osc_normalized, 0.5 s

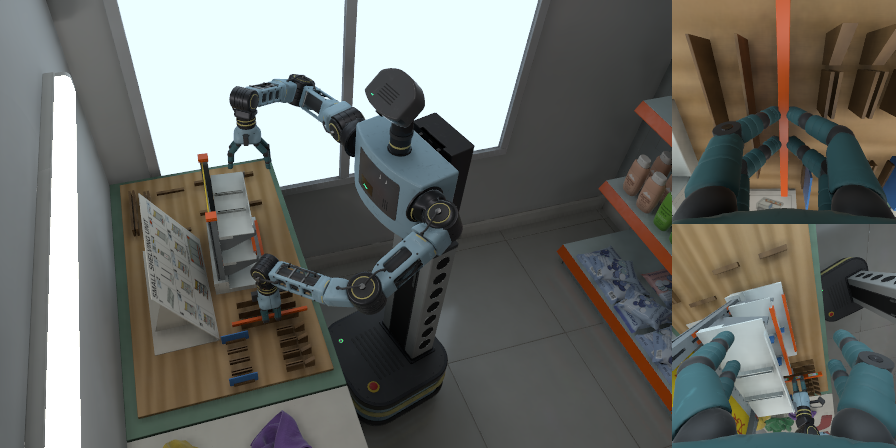R 358 -363 319, 7 12 -99, -86 50 0, 103, tips 18 -60 131, 19 59 131, -19 59 131, -19 -59 131. L 498 19 53, 0 0 -100, 27 96 0, 3, tips 19 9 130, 19 -10 131, -19 -9 130, -19 10 130. Base. Camera 912 1027 1611, -37 -58 -73, -85 52 2

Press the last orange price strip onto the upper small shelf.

[0.000, 0.000, 0.000, 0.000, 0.000, 0.000, -0.85, 0.000, 0.000, 0.000, 0.000, 0.000, 0.000, 0.000, 0.000, 0.000, 0.000, 0.000, 0.000, 0.001, -0.003, 0.130, 0.000, 0.000, 0.000, 1.00, 0.000, 0.000, 0.000, 0.000, 0.000, 0.000, 0.000, 0.000, 0.000, 0.000, 0.000, 0.000, 0.000, 0.000, 0.000]
